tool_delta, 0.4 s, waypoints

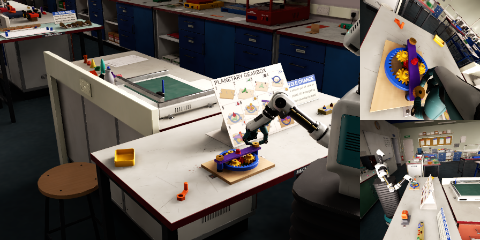R 296 816 1669, 1 100 0, -100 1 -7, 15, tips 18 25 107, 19 66 108, 6 44 67, -10 40 59, -21 40 54. Base. Camera 885, -1 38 92, 100 3 0

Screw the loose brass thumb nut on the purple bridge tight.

R501500500499500530486t501517492i502482491m500501496r499501497l500502497 B500500500
